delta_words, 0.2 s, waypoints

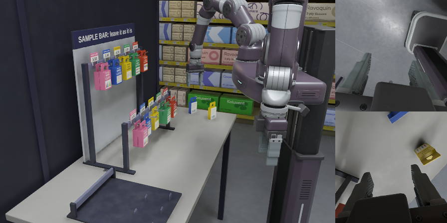R 162 462 1727, 0 100 -1, 95 0 32, 66. L 289 410 763, 0 100 0, 1 0 100, 66. Base. Camera 1480, 0 35 94, 100 -1 0

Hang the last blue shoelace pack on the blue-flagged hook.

R right 1 down 13 away 19 cw 25 L right 0 B500500500
